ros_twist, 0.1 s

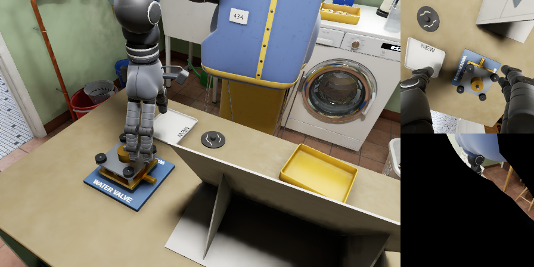R 677 -107 141, -1 0 -100, 98 20 -1, 150, tips 0 -87 177, 15 85 179, -15 85 179. Camera 1090 160 552, -71 -25 -66, -36 93 3

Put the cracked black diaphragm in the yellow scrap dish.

twist: {linear: {x: -0.128, y: 0.071, z: -0.005}, angular: {x: 0.00, y: 0.00, z: 0.61}}
gripper: {position: 0.132}
thumb: {thumb_x: 0.000, thumb_y: 0.028, thumb_z: 0.001}
index: {index_x: 0.000, index_y: -0.034, index_z: 0.005}
middle: {middle_x: 0.000, middle_y: -0.031, middle_z: 0.005}
